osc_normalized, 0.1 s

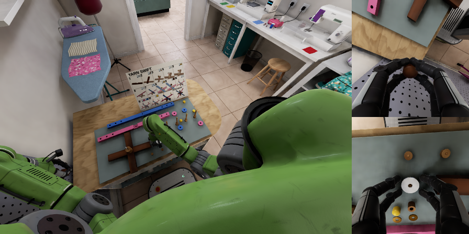R 385 -35 24, 0 0 -100, 3 100 0, 38, tips 18 -27 146, 18 27 147, -18 27 146, -18 -27 147. L 357 414 193, 0 0 -100, -92 -39 0, 0, tips 19 5 146, 18 -8 145, -18 -13 147, -18 12 146. Base. Camera 93 -27 785, 47 -21 -86, -42 -91 0

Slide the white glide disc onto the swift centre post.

[0.000, 0.000, 0.000, 0.000, 0.000, 0.000, 0.48, 0.000, 0.015, 0.000, 0.000, -0.015, 0.000, 0.000, -0.017, 0.001, 0.000, 0.013, 0.000, 0.000, 0.000, 0.000, 0.000, 0.000, 0.000, 1.00, 0.000, 0.000, 0.000, 0.000, 0.000, 0.000, 0.000, 0.000, 0.000, 0.000, 0.000, 0.000, 0.000, 0.000, 0.000]
